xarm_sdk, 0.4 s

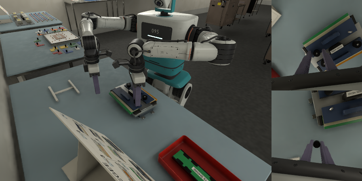R 521 -100 908, 0 0 -100, 56 83 0, 26. L 464 128 920, 0 0 -100, -61 -79 0, 41. Base. Camera 915 506 1404, -62 -52 -59, -65 76 0
right.set_servo_cartesian([520.8, -100.1, 907.7, -179.9, 0.2, 146.3])
right.set_gripper_position(171)
left.set_servo_cartesian([464.1, 128.2, 919.9, 180.0, 0.1, -37.9])
left.set_gripper_position(271)
base.move(0.0, 0.0, 0.0)

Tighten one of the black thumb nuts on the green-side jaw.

right.set_servo_cartesian([453.2, -29.6, 948.2, -179.8, -0.1, 146.3])
right.set_gripper_position(109)
left.set_servo_cartesian([455.4, 167.0, 972.1, 180.0, 0.0, -37.9])
left.set_gripper_position(396)
